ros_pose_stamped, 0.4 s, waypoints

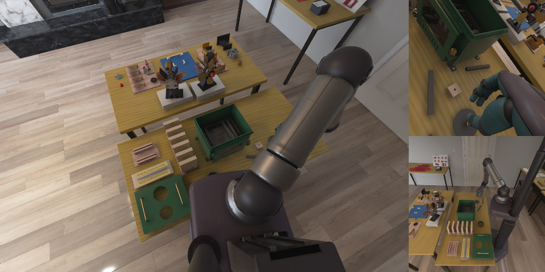R 358 -318 184, -8 -6 -100, 74 67 -10, 19, tips 15 30 124, 23 64 125, 6 64 125, -10 40 66, -21 39 59. Base. Camera 6 142 981, 46 -6 -88, -14 -99 0
pose: {position: {x: 0.3577, y: -0.3175, z: 0.1838}, orientation: {x: -0.405, y: -0.913, z: 0.042, w: 0.024}}
gripper: {position: 0.0186}
thumb: {thumb_x: 0.0147, thumb_y: 0.0301, thumb_z: 0.1244}
index: {index_x: 0.0234, index_y: 0.0636, index_z: 0.1250}
middle: {middle_x: 0.0062, middle_y: 0.0638, middle_z: 0.1251}
ring: {ring_x: -0.0098, ring_y: 0.0400, ring_z: 0.0659}
little: {little_x: -0.0214, little_y: 0.0387, little_z: 0.0593}
base: {forward: 0.0000, left: 0.0000, turn_left: 0.000}

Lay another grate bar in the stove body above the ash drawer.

pose: {position: {x: 0.3130, y: -0.4165, z: 0.0538}, orientation: {x: -0.609, y: -0.793, z: -0.001, w: 0.000}}
thumb: {thumb_x: 0.0148, thumb_y: 0.0300, thumb_z: 0.1244}
middle: {middle_x: 0.0062, middle_y: 0.0639, middle_z: 0.1251}
ring: {ring_x: -0.0098, ring_y: 0.0400, ring_z: 0.0661}
little: {little_x: -0.0212, little_y: 0.0388, little_z: 0.0593}
base: {forward: -0.0001, left: 0.0000, turn_left: 0.000}
